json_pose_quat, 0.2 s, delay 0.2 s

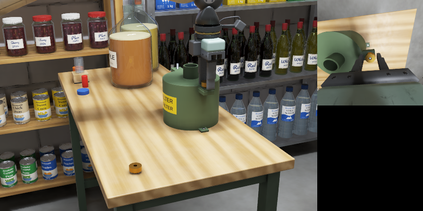R 712 47 148, 0 0 -100, -2 -100 0, 40. Camera 271 -858 462, 30 89 -35, 94 -33 -2
{"arm": {"position": [0.712, 0.047, 0.148], "rotation": [0.001, -1.000, 0.011, 0.000], "gripper": 0.040}}

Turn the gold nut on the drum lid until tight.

{"arm": {"rotation": [0.001, -0.999, -0.037, 0.000]}}
